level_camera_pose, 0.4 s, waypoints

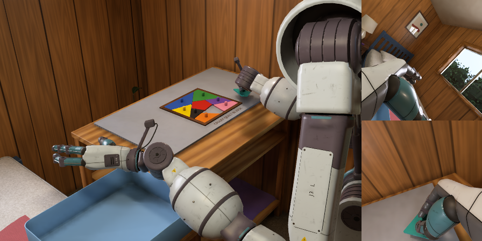R 267 798 1765, -35 66 67, 90 4 43, 0, tips 21 42 153, 24 71 155, 9 53 86. L -311 626 1019, -66 18 73, 75 16 64, 119, tips 21 14 152, 30 -130 154, 6 -130 154. Base. Camera 865, -2 48 88, 100 4 0
R567700691465566567590504543000t500500500i500500500m500500500 L422656505434518573575516564119t500500500i500500500m500500500 B500500500

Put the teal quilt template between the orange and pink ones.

R553696681442567547567506574000t501513496i502487496m500500495 L422657505
